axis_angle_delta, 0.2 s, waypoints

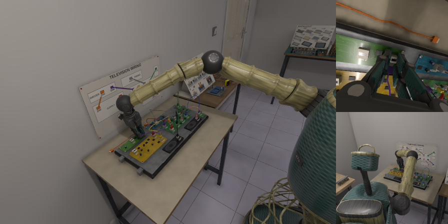R 950 -171 65, -10 -18 -98, -43 -88 21, 15. Base. Camera 584 549 718, 20 -81 -55, -98 -20 -7

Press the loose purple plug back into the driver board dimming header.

position: 0.3 -0.1 0.1; gripper: 1.3
base: 0.0 0.0 0.0
